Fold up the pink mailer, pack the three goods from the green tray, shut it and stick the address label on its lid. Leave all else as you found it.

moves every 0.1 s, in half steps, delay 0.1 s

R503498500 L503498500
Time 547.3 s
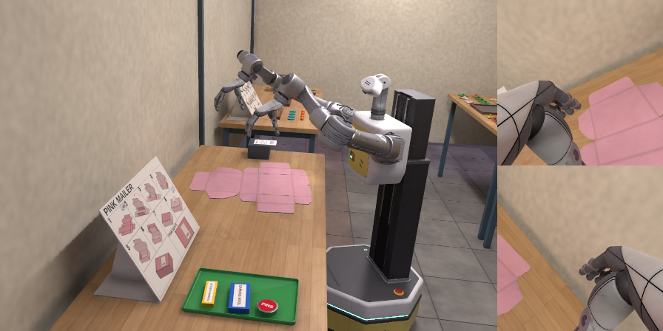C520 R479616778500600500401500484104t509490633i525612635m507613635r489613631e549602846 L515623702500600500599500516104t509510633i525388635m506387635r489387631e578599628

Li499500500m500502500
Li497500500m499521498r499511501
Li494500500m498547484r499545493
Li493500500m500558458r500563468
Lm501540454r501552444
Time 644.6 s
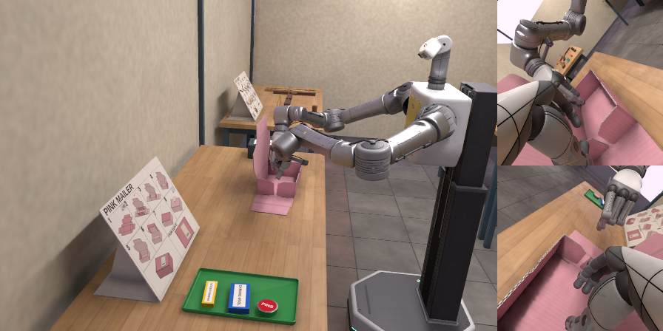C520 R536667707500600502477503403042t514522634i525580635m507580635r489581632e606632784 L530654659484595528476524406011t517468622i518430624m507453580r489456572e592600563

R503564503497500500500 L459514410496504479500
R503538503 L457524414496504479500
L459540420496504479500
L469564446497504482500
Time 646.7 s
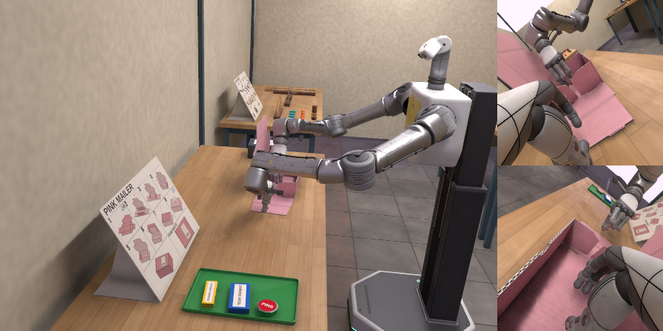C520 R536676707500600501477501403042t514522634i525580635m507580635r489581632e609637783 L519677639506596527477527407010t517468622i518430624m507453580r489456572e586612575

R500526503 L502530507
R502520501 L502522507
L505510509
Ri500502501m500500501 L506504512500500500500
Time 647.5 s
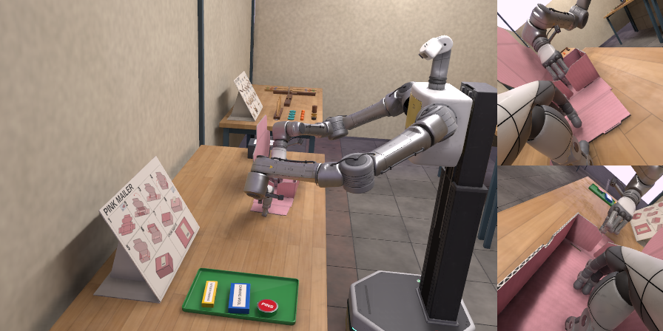C520 R536680707500600500477500403042t514521634i525578635m507579635r489581632e609639783 L520683642506596527478527406013t516470622i518430624m507453580r489456572e585616577

Ri500504501 L502486510503500500500t501496500
Ri500505501 L501478508506500499500t501494499
Rm500502501 L502474510510502498500e495494506
L503470513513502497500t502491498
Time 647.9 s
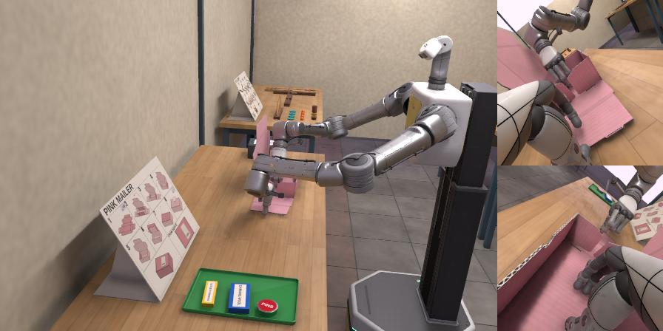C520 R536680707500600500477500403042t514521634i525578635m507579635r489581632e609639783 L520680643506596528478528407016t516474624i518430624m507453580r489456572e585616577

Ri500506501m500503501 L505466517513500497500t502490498
L506466521511500496500t502488497
Ri500507501 L509468528514502496500t503487497
L509470533515502497500t503486497
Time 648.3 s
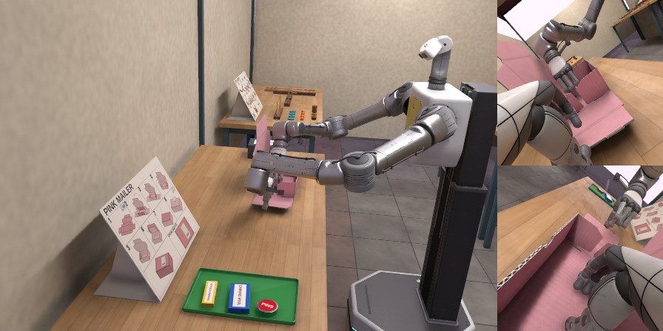C520 R536680707500600500477500403042t514521634i525578635m506579635r489581632e610639783 L520674644508593535479536409016t516474623i518430624m507453580r489456572e586614576

Ri500508501 L511472537515500497500t503486497
Ri500509501m500504501 L511476540514500496500t501496500i500502500
L513486541t499504501i500505500
Ri501509502 L513496538t498507502e494502511
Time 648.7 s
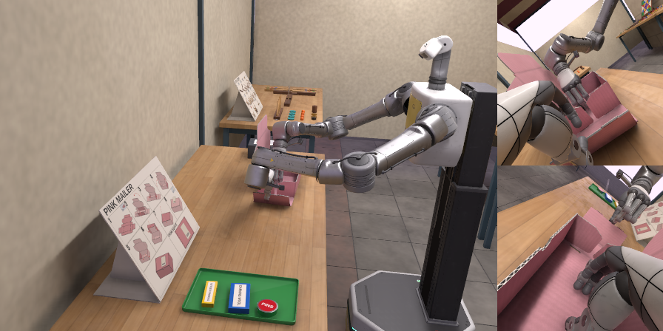C520 R536680707500600500477500403042t514521634i524578635m506579635r489581632e610639783 L522667651510589544479545413005t518463620i518431624m507453580r489456572e586615576

Ri501509502m500504502 L509514520493500502500t499507503i501505500
Ri501510502 L503532500485500503500t499505503i501505500
R503514500 L502536494482500503500i501505500
Ri501511501m500503501 L504534501485500503500i500505500
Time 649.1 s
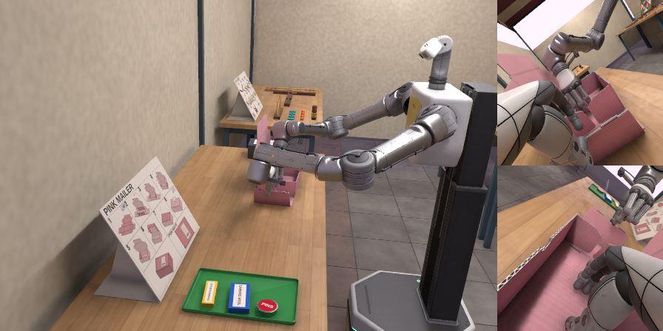C520 R536680707500600500477500403042t514521634i524578636m506581636r489581632e610639783 L522667653509592538478539411002t518464618i519438624m507453580r489456572e585612576

L508532506490500502500i500505500
L508530512492500501500i500505500
Ri501512501 L510520526486500502500t499499503i501505497m500500499r500500499
Ri501513501 L515506543476500504500t501487500i503511492m500500497r500500497
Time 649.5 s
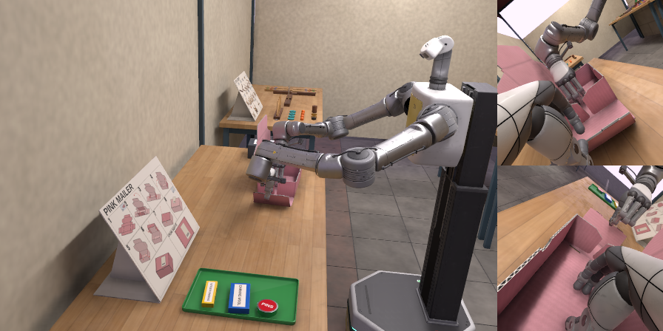C520 R536680707500600500477500403041t514521634i524578636m506580636r489581632e610639783 L522669651507595531478531408007t516471619i519443624m507453580r489456572e584611576

Ri502514500 L514492553471500507500t502474495i504517487m500500496r500500497
L515484551471502507500t502473494i502515489r500500497e479456519
Ri501512500m500503501 L514476537477500507500t501480496i502513493m500500497r500500497e482454516
Rm500502501 L510464523481500505500t503484497i503512493m500500497r500500497
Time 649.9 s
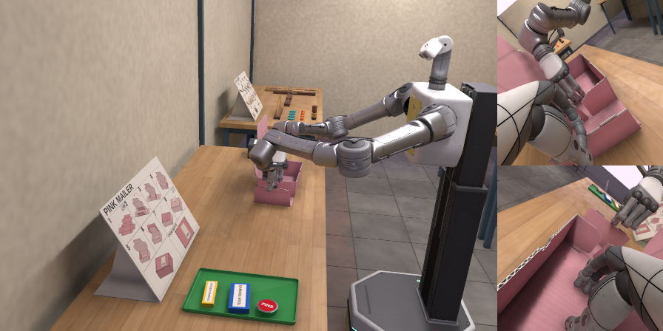C520 R536680707500600500477500403046t514522634i526587635m507582635r489581632e610639783 L524666660502600508476508403000t518461619i521451619m507453576r489456568e580600579

Rt500504500i499499500m500499500 L507458523486500504500t502489498i502508495m500500497r500500497
Rt501511498i499493499m500497499 L509460530489500504500t501494498i501503497m500500497r500499497
Rt501518496i499488499m500495499 L511464540489500504500t500500501i500497500m500500497r500499497
Rt501518496 L514470547487500503500t500503501i500495502m500500497r500499497
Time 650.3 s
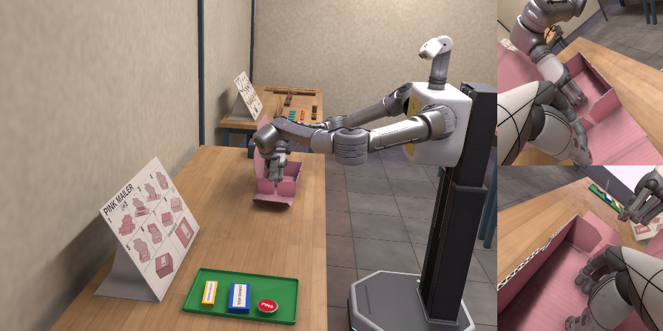C520 R536680707500600500477500403045t514523634i526587635m507581635r489581632e610639783 L525659664500600499476499403000t518460621i521450620m507453573r489456564e578595581

Rt498490502i499495501m500501501 L514478555483500505500m500499497r500499498
Ri500497501m500503501 L517484565478500505500t500498499i500502499m500499500r500499501
L518494571478500505500t500500501i499497502m499501510r500502510e470476569
Ri500497501 L517502568479500506500t499502501i498489502m499500507r500501506
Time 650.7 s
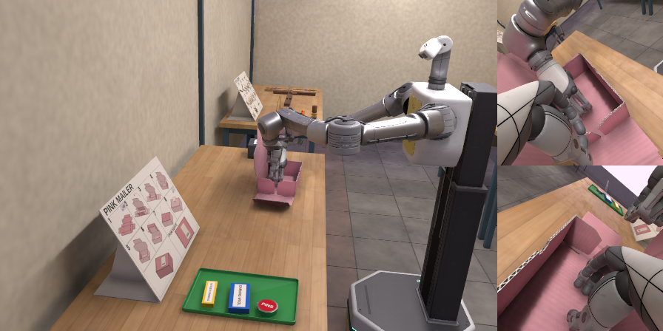C520 R536680707500600500477500403039t515526634i525582635m507579635r489581632e609639783 L528654676496599484477484404000t518461621i521446621m507452570r489455563e572588593

Rt499494500 L513500551486500504500t499506501i498485502m500499505r500501506
Rt499494500 L509494533493500502500t499507500i498487500m500500502r500500503
Ri499496500 L504488508504500498500m500501503
Rt500501500i499495499 L499478489514500496500m500500502r500500501
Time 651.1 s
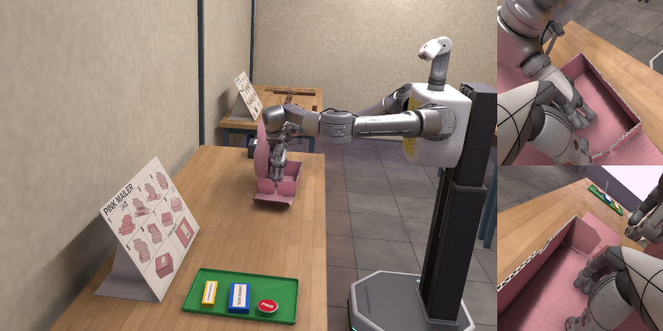C520 R536680707500600499477499403045t514520634i525582636m507580635r489581632e609639783 L530653685494597476477475406008t517466622i519432624m507452578r489456570e570586601

L495458471525500494500m500500501
L492440462529500493500
Rt500503500i499494499 L490436458526500493500
L490442461519500495500t500499500e516492461
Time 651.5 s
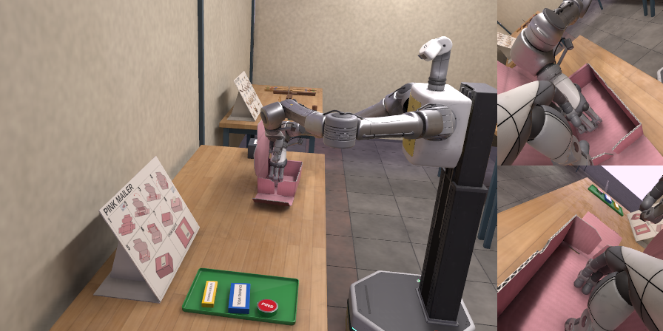C520 R536680707500600500477500403046t513519634i525582635m507580635r489581632e609639783 L530645681498600491476490403012t516469622i518429623m507453580r489456572e573586592

Ri499493500e502492494 L494464475511500496500e509490479
Rt501504500 L499486492504500498500
Ri500496500
hold
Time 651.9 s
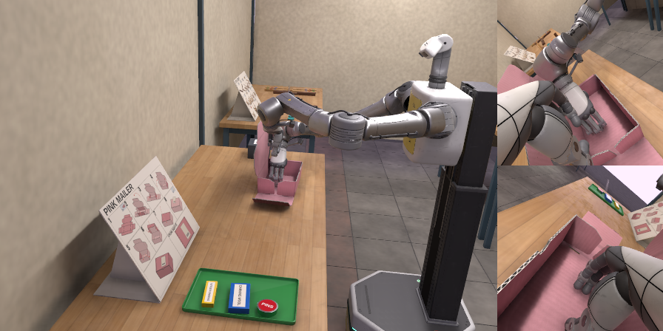C520 R536680707500600500477500403043t514520634i524579635m507580635r489581632e610638783 L528637676500600500476500403011t517468622i518429623m507453580r489456572e576585586

hold
Ri500497500
Rt501503500 L502500501
Ri501498500 L500502500
hold
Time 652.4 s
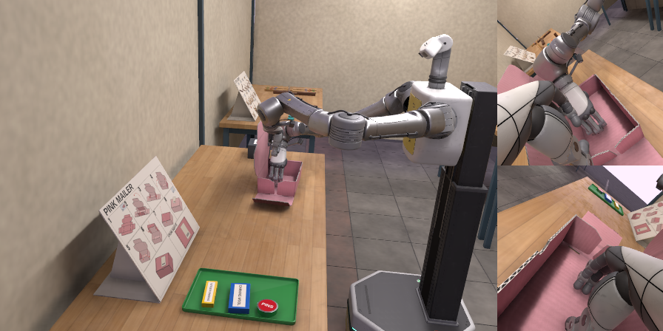C520 R536680707500600500476500403042t514521634i524579635m507580635r489581632e610638783 L528637676500600500476500403011t517468622i518429623m507453580r489456572e576585586

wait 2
Ri500498500 Lt500501501i500498502m500500501
Ri500499500 Lt498507507i499489509m499499512r500501505
Lt495522512i501475512m498490533r499499526
Lt493534510i504466508m498460549r498471553
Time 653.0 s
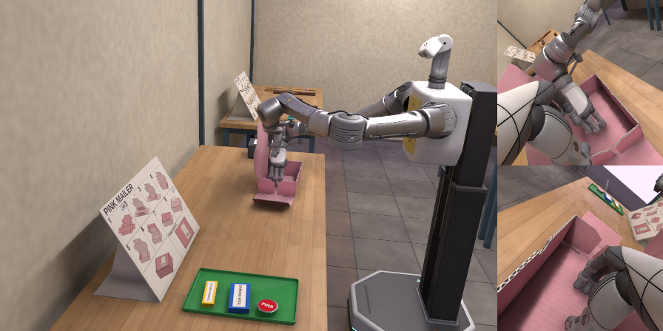C520 R536680707500600500476500403042t514522634i525579635m507580635r489581632e610638783 L528638676500600500476500403027t514477630i517415633m506452596r489458581e575585586

Rm500501501 Lt495532504i505473502m498437540r498441552
Li506486499m502448519r500442530
Lt499509498i504495499r501464506
Rt500501500i501499501 Li502499500m502492500r501481498
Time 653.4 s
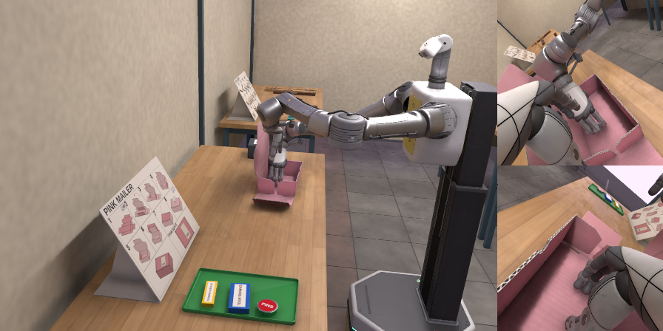C520 R536680707500600500476500403042t514522634i525579635m507580635r489581632e610638783 L528638676500600500476500403101t509508634i523388635m506392636r488401633e575585586

Lm500497500
Ri501500500 L495498483503500500500t501495501i500504501m500504500r500503499
R505514504504500498500 L488498452508500499500t501491501i500507501m500509500r500511500
L480498420513500500500t502489500i500509500m500511499r500512500
